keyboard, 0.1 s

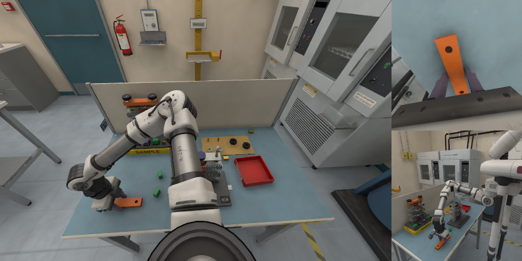R -308 627 225, 19 98 2, -6 0 100, 42. Base. Camera 646, 0 69 72, 100 0 0

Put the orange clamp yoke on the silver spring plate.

> x20
